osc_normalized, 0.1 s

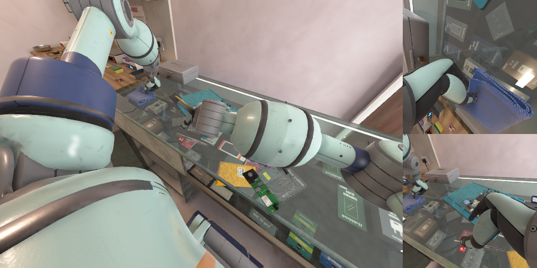R 374 314 98, -10 63 -77, 99 15 -1, 26, tips 15 18 124, 15 75 125, 6 44 75, -10 40 66. L 488 733 29, -43 64 -64, -83 0 56, 0, tips 16 -36 126, 17 -53 126, 7 -45 63, -10 -43 56. Camera 112 49 414, 55 42 -72, 60 -80 -1

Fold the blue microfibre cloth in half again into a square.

[0.000, 0.000, 0.000, 0.000, 0.000, 0.000, 0.45, 0.000, 0.000, 0.000, 0.000, 0.000, 0.000, 0.000, 0.000, 0.000, 0.000, 0.000, 0.000, 0.016, 0.000, -0.001, 0.000, 0.000, 0.000, 1.00, 0.000, 0.000, 0.000, 0.000, 0.000, 0.000, 0.000, 0.000, 0.000, 0.000, 0.000, 0.000]
